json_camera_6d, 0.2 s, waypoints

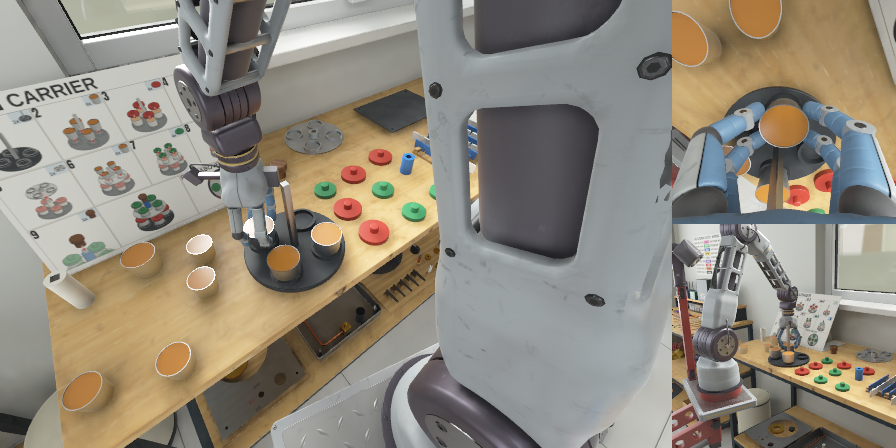R -143 6 543, 0 67 74, -3 -74 67, 41, tips 19 -29 146, 18 29 146, -18 28 146, -18 -29 146. Base. Camera 462, 0 -67 -74
{"arm": {"position": [-0.143, 0.006, 0.543], "rotation": [-0.999, 0.024, -0.021, -0.032, -0.744, 0.668], "gripper": 0.041, "thumb": [0.019, -0.029, 0.146], "index": [0.018, 0.029, 0.146], "middle": [-0.018, 0.028, 0.146], "ring": [-0.018, -0.029, 0.146]}, "base": [0.000, 0.000, 0.000]}

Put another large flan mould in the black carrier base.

{"arm": {"position": [-0.152, -0.008, 0.526], "rotation": [-1.000, -0.006, 0.006, 0.008, -0.744, 0.668], "gripper": 0.061, "thumb": [0.019, -0.039, 0.146], "index": [0.018, 0.040, 0.146], "middle": [-0.018, 0.040, 0.146], "ring": [-0.018, -0.040, 0.146]}, "base": [0.000, 0.000, 0.000]}
